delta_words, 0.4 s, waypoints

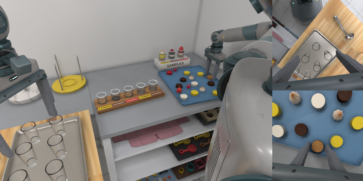R 474 609 1059, 0 100 0, -41 0 91, 54. L -270 322 319, 0 100 0, -37 0 -93, 128. Base. Camera 637, -2 56 83, 100 4 0

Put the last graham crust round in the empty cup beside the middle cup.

R down 4 tipaway 0 L right 0 B500500500
